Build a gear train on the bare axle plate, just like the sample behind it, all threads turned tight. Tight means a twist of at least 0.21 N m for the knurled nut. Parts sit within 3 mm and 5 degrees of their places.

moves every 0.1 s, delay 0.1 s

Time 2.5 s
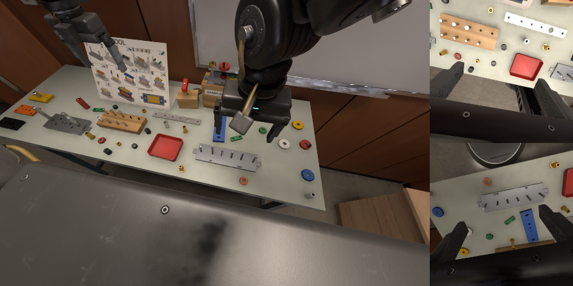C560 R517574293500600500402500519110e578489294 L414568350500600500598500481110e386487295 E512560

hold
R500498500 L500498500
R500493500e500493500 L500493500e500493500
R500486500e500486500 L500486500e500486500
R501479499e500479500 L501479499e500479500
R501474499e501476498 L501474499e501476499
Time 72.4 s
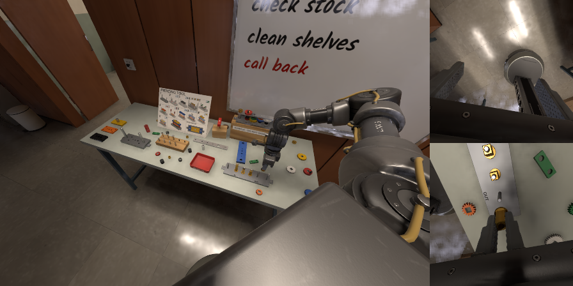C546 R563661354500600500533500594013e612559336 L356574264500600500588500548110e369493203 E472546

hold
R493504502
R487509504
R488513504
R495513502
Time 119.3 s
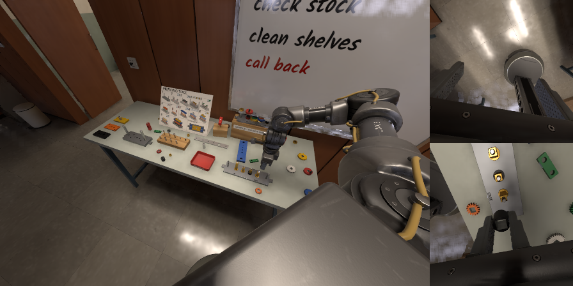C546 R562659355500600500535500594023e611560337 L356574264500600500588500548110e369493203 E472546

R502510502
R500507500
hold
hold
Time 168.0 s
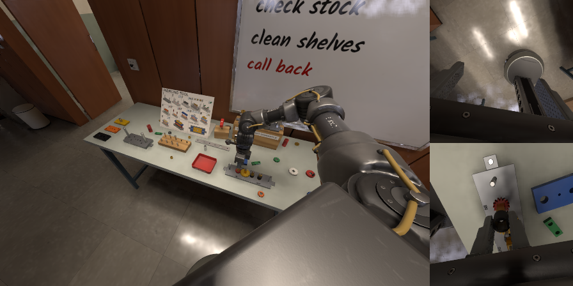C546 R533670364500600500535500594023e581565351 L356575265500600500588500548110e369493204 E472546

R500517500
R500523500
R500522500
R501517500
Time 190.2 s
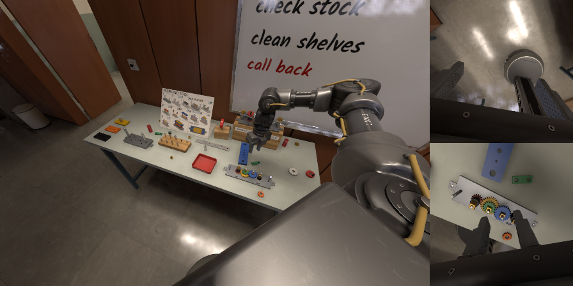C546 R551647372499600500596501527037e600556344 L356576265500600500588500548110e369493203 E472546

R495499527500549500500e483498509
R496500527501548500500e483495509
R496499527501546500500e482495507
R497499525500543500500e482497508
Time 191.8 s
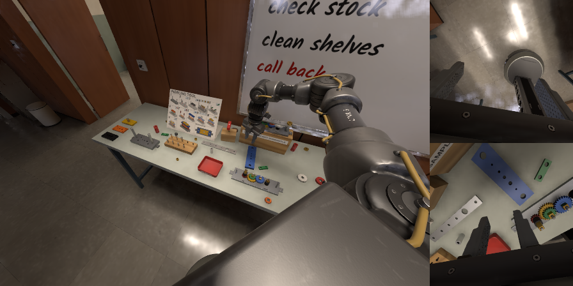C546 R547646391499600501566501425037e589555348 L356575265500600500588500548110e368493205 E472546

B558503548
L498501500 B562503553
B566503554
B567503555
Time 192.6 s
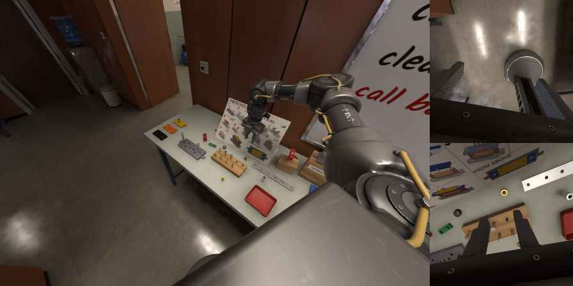C546 R547647391500600500566500425037e591555345 L356575264500600500588500548110e370493202 E472546

R502498497500500500500 B545502536
B537502531
L503498497 B527501522
R502499498 L501499499 B515501510
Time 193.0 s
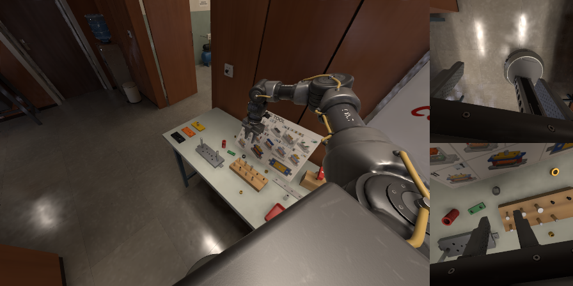C546 R547647391500600500566500425037e588555348 L356575264500600500588500548110e370493203 E472546

R503499498 L502499500
hold
hold
hold
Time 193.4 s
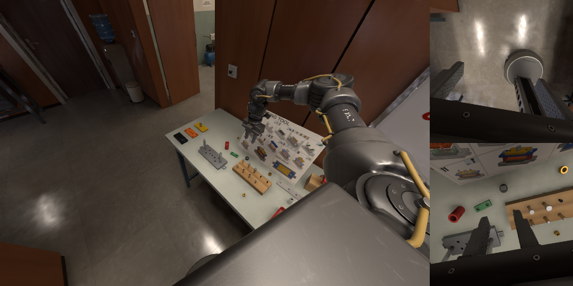C546 R548647391500600500566500425037e586555350 L356575265500600500588500548110e369493204 E472546

hold
hold
hold
hold
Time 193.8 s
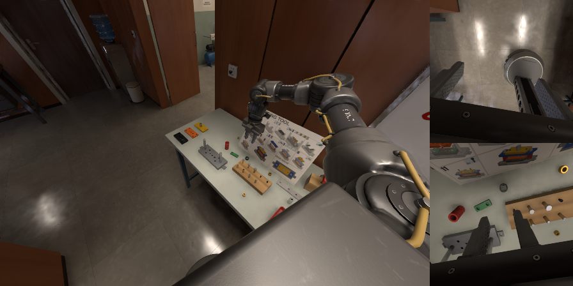C546 R548647391500600500566500425037e587555350 L356575265500600500588500548110e369493203 E472546

hold
hold
hold
R507504500500502500500 B500500500
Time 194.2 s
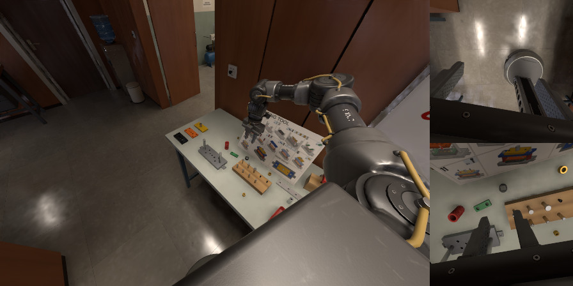C546 R548646391500600500566500425037e586555350 L356575265500600500588500548110e368493204 E472546

R514510499500503500500
R514523498
R508536499500501500500
R503544500501500499500
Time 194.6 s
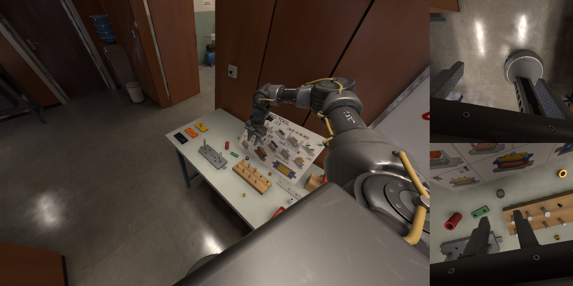C546 R552652391500600500564500423037e589557349 L356575265500600500588500548110e369493204 E472546

R500545501502500498500
R500534502504500495500
R501523501506500493500
R502512501506500494500
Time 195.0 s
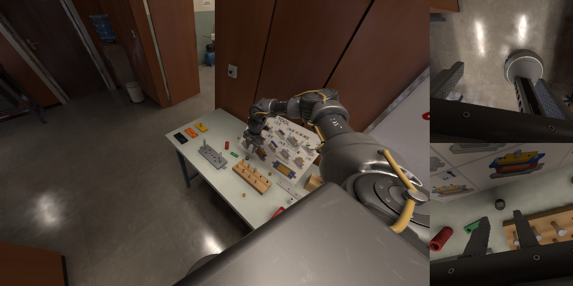C546 R552668391505600503564500423037e585566350 L356575265500600500588500548110e369493203 E472546

R502508500505500495500
R501503500503500497500
R500501500
hold
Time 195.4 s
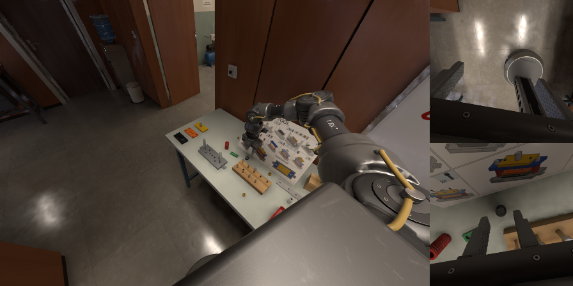C546 R553671391510599509564500423037e582568350 L356575265500600500588500548110e369493204 E472546

hold
hold
R497507499500501500500
R494515499500502500500
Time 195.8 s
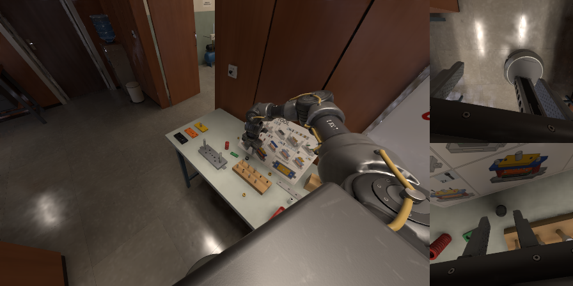C546 R553672391510599509563500423037e582569350 L356575265500600500588500548110e369493204 E472546

R493521499500503500500
R495522500
R498522500
R500521500
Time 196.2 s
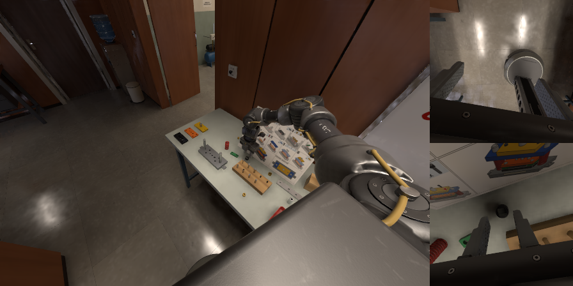C546 R551679391511599509561500421037e579573350 L356575265500600500588500548110e369493204 E472546

R502519500
R502516501e492508500
R501513501
R500509501
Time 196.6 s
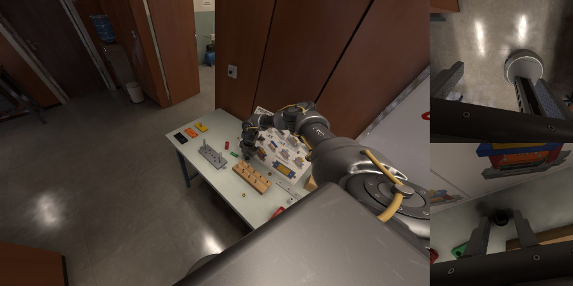C546 R551687391511599509561500421037e575578350 L356575265500600500588500548110e369493204 E472546

R500505500
hold
hold
hold
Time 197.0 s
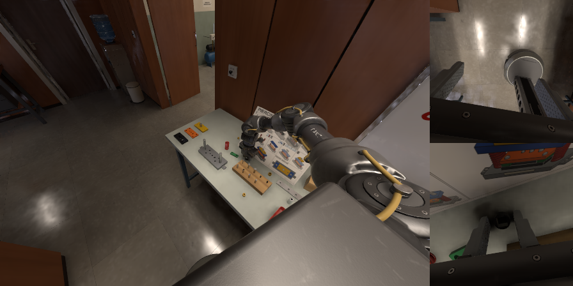C546 R551689391511599509561500421037e574580350 L356575265500600500588500548110e369493204 E472546

R500500500500500500476
R500500500
hold
hold
hold
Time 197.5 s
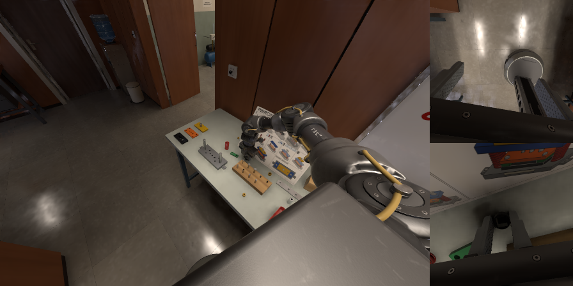C546 R551689391511599509561500421023e574580350 L356575265500600500588500548110e369493204 E472546

hold
R500495500
R499486499
R499477499
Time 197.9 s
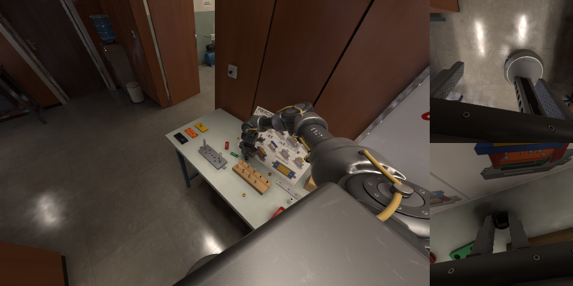C546 R551688391511599509561500421022e574579350 L356575265500600500588500548110e369493204 E472546

R499472498
R498469497499501500500
R497466497498501502500
R496464497495500505500
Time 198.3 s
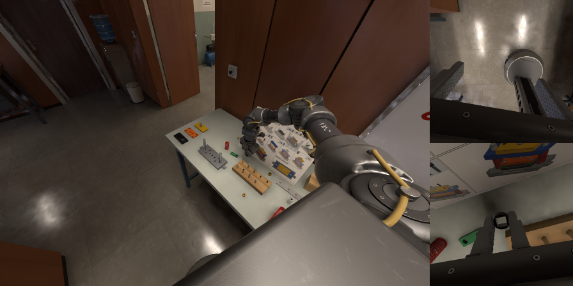C546 R550676390510599508561500421022e579573351 L356575265500600500588500548110e369493204 E472546

R497465497493500509500
R495469494493491508500
R493475489495476505500
R490484485498462501500e504484500
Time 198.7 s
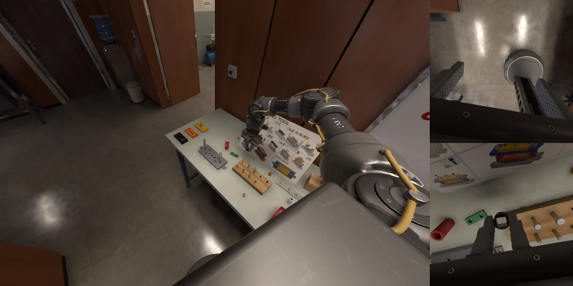C546 R548663389501600501567500426022e585565350 L356575265500600500588500548110e369493204 E472546

R489492482500454500500e501486502
R487498481500451500500
R488500480500451500500
R488500481500451500500
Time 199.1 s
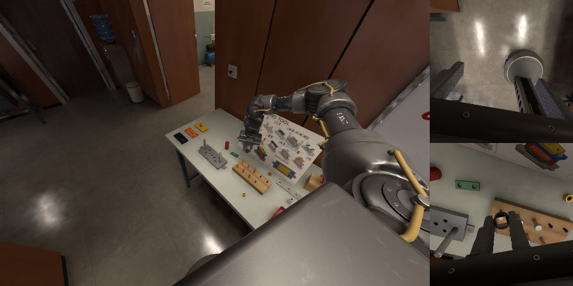C546 R544660381500600500598500480022e587559350 L356575265500600500588500548110e369493204 E472546

R489500481500451500500
R488500481500450500500
R488500480500450500500e494492503
R488500481500451500500
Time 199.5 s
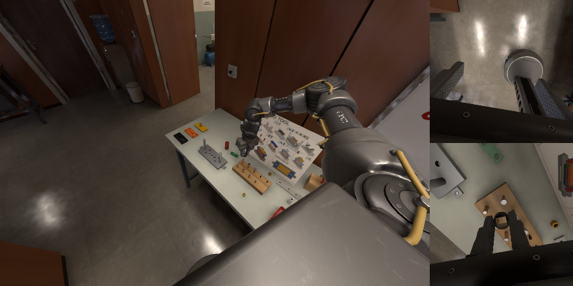C546 R539660374500600500589500546022e585557350 L356575265500600500588500548110e369493204 E472546

R488500482500453500500
R490500484499460500500e496502502
R493499488500470500500e500505500
R496500493500481500500e500504500
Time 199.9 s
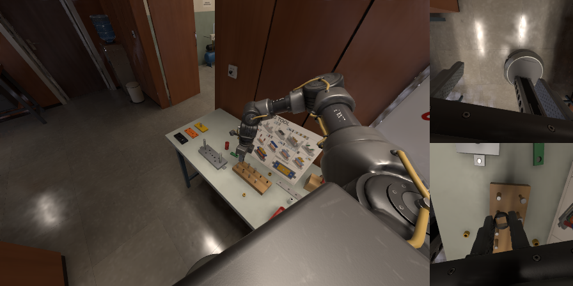C546 R535660367500600500547500589022e583555351 L356575265500600500588500548110e369493204 E472546

hold
hold
R500500499500500500500
hold
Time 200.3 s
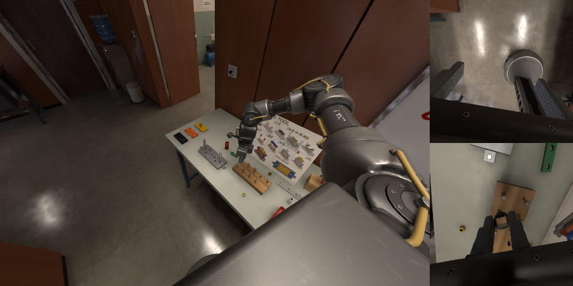C546 R534660366500600500536500593022e583556351 L356575265500600500588500548110e369493204 E472546

hold
hold
B495500496
B485500489
B474500481
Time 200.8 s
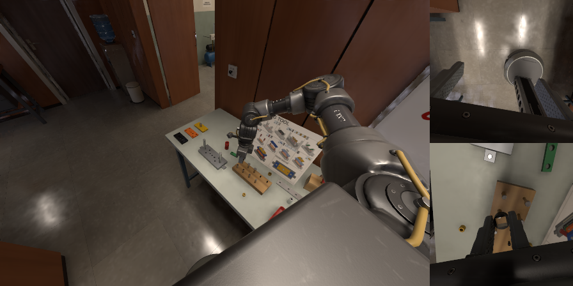C546 R535660365500600500536500593022e584556351 L356575265500600500588500548110e369493203 E472546

B464501474
R505497496 L505496495 B455501466
B446502460
L502499499 B440502456
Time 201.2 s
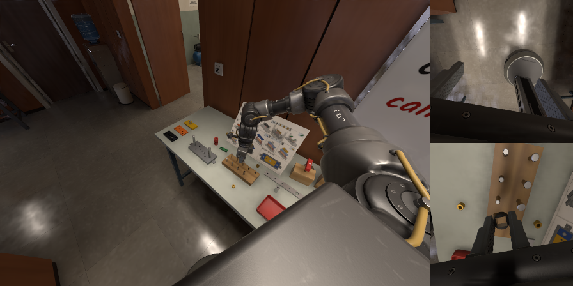C546 R535660365500600500536500593022e584556350 L357575265500600500588500548110e369493203 E472546

B436503452
B431503449
B429503447
R501499498 B430503448
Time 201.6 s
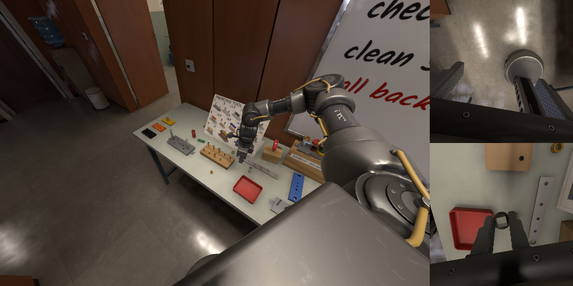C546 R535660365500600500536500593022e584556350 L357575265500600500588500548110e369493203 E472546

B431503447
B434503450
B440503455
B447502461
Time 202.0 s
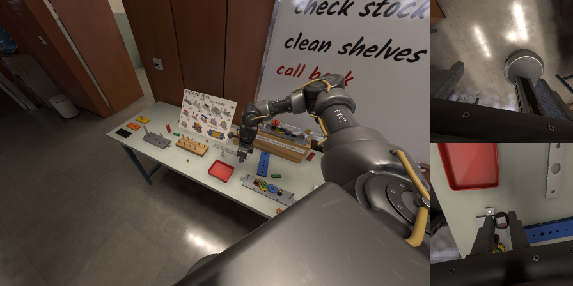C546 R535660366500600500536500593022e583556351 L356575265500600500588500548110e368493204 E472546

B455502468
B464501474
R498501501 B475501481
R497501502 L497501502 B484501490
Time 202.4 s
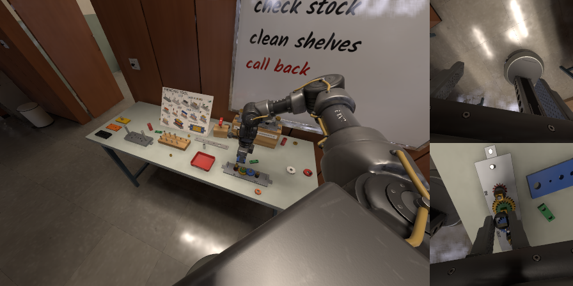C546 R535660366500600501536500593022e583556352 L356575265500600500588500548110e368493205 E472546

hold
L497502502
hold
hold
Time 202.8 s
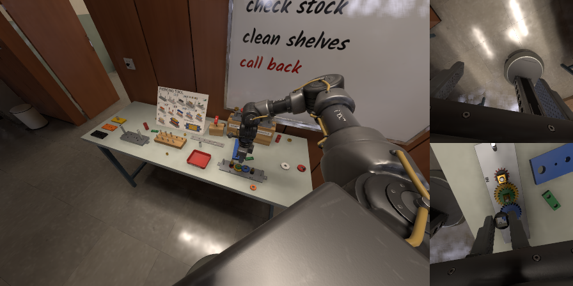C546 R534660366500600500536500593022e583556351 L356575265500600500588500548110e368493204 E472546

hold
hold
hold
R499500500
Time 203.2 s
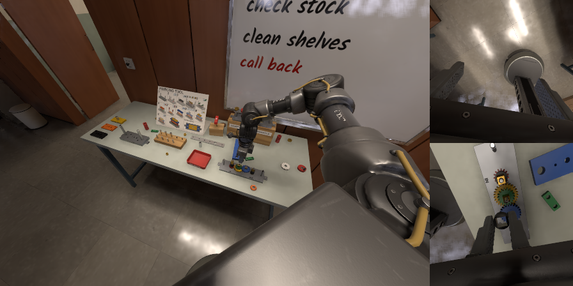C546 R535660366500600500536500593022e583556351 L356575265500600500588500548110e369493204 E472546

hold
hold
hold
R506502503500499500500
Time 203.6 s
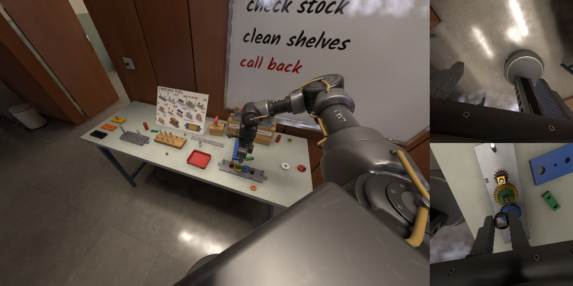C546 R535660365500600500536500593022e584556351 L356575265500600500588500548110e369493204 E472546

R510506507
R509510507
R504511505
R501508502
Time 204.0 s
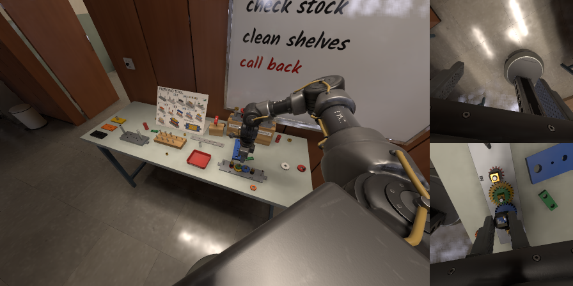C546 R537662368500600500535500594022e584558351 L356575265500600500588500548110e369493204 E472546

R500503500
hold
hold
hold
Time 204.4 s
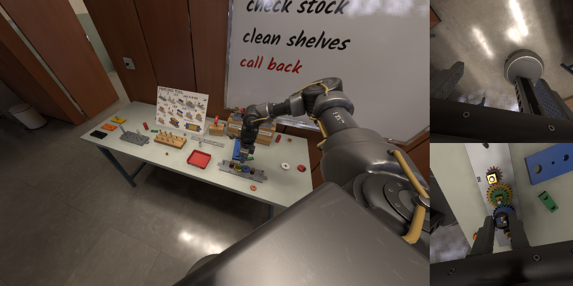C546 R537664368500600500535500594022e584559351 L356575265500600500588500548110e369493204 E472546

R497502501501499503500
R494504502502499506500
R492506502503500508500
R493506503503500508500
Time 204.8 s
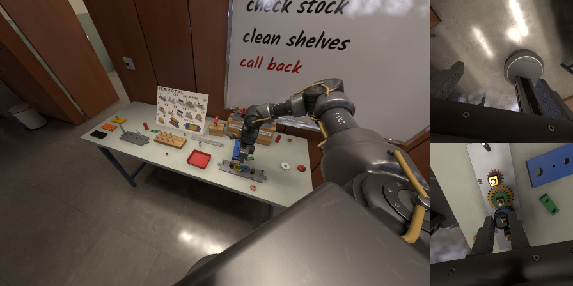C546 R536665368496600501534500594022e586559350 L356575265500600500588500548110e369493204 E472546

R495509502502500507500
R497512502502500505500
R498515501
R499515500
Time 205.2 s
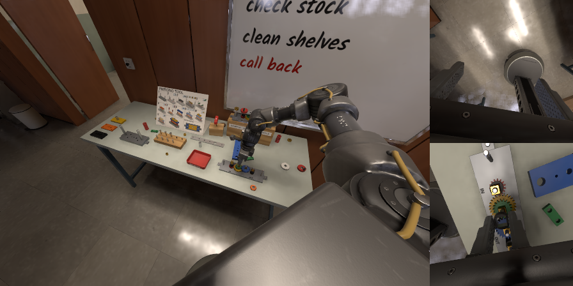C546 R534669369487599505534500594022e589564349 L356575265500600500588500548110e369493204 E472546

R499513500
R500511500
R500508500
R500506499
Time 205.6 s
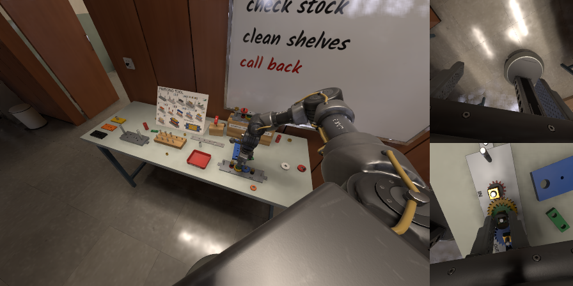C546 R534674369487599505534500594022e588566349 L356575265500600500588500548110e369493204 E472546

R500505499
R500505500
hold
hold
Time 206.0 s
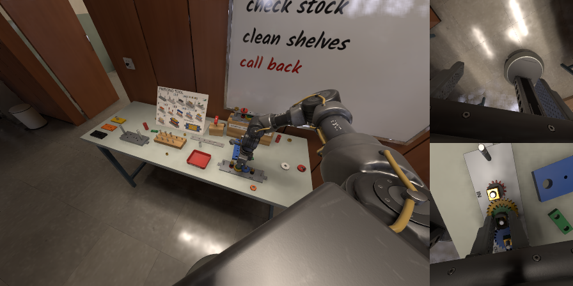C546 R534677369487599505534500594022e587568349 L356575265500600500588500548110e369493204 E472546

hold
R500502499
R500504500
R500505500
R500505500
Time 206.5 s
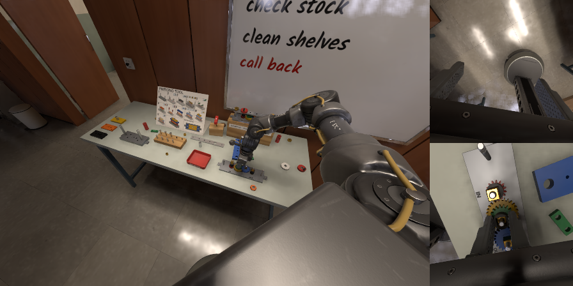C546 R534677369486599505534500594022e587568349 L356575265500600500588500548110e369493204 E472546

hold
hold
hold
hold
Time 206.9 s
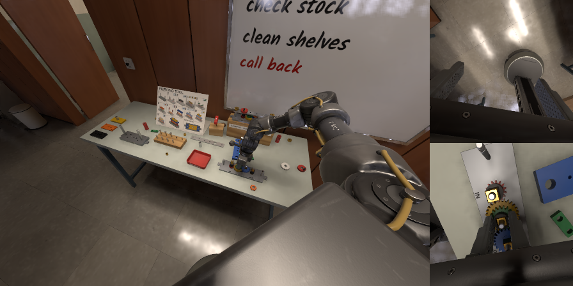C546 R534679369486599505534500594022e587569349 L356575265500600500588500548110e369493204 E472546

R500500500500500500511
hold
hold
hold
R500494500499500499500
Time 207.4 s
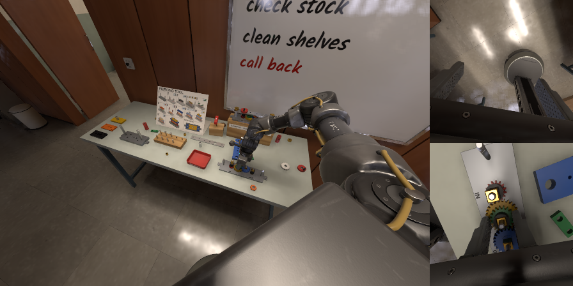C546 R533679369486599505534500594033e587569349 L356575265500600500588500548110e369493204 E472546

R501484499499500498500
R502470497498500495500
R506460493497500490500e494471505
R512461482496499490515e496472504
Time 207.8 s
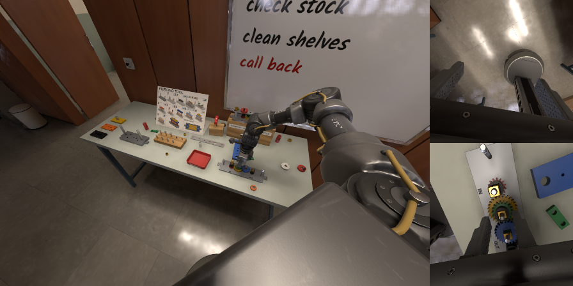C546 R534671368491600503534500594033e587565349 L356575265500600500588500548110e369493204 E472546

R520475466497499493500
R528491453498499496500
R531498448
R529505452
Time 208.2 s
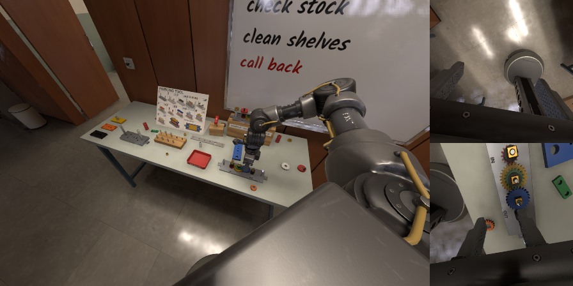C546 R543662355500600500533500594048e592558348 L356576265500600500588500548110e369493204 E472546

R526515457
R517522469500499500500
R508523484e507518494
R502518495e502515497
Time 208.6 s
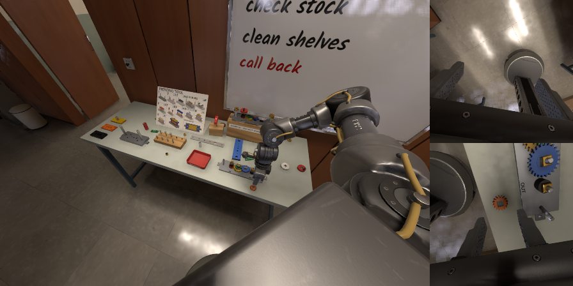C546 R552668340500600501532500595048e601562343 L356575265500600500588500548110e368493204 E472546

R501510500
hold
hold
hold
